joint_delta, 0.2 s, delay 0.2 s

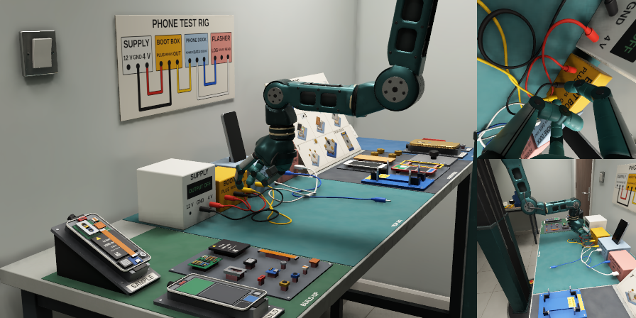R joints -11 1 91 0 -94 9, 464 59 60, 61 2 -79, 79 3 61, 35, tips 0 29 106, 21 12 152, -21 12 153. Torso joints 819. Base. Camera -381 1265 454, 57 -79 -22, -81 -59 -1

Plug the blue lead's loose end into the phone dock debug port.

R462435610494481777499t500500500i500500500m500500500
